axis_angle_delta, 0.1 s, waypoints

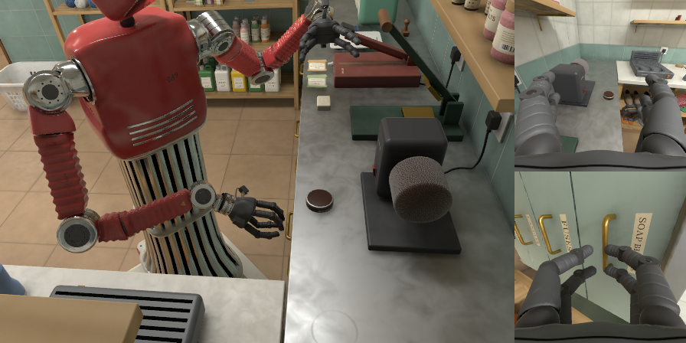R 445 129 78, 60 62 -51, 36 36 86, 15, tips 18 -17 145, 18 14 144, -18 14 144, -18 -14 144. L 331 430 475, 79 -61 -7, -61 -79 0, 126, tips 18 74 147, 18 -74 147, -18 -74 147, -18 74 147. Camera 1081 -366 963, -63 44 -64, 62 78 -7

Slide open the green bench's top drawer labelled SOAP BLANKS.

right position: 1.9 1.7 -0.5; rotation: -0.68 0.57 0.47 0.4; gripper: 2.5; thumb: 0.0 -0.5 0.1; index: 0.0 0.6 0.2; middle: 0.0 0.6 0.2; ring: 0.0 -0.6 0.2
left position: 0.0 0.0 -0.1
